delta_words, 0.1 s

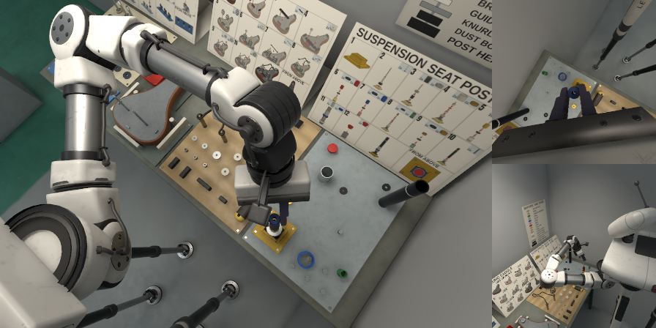R 5 494 55, 3 89 -46, -100 1 -5, 20. Base. Camera 790, -9 95 31, 100 9 0

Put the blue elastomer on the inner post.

R right 1 down 6 near 1 tipaway 0 close 20
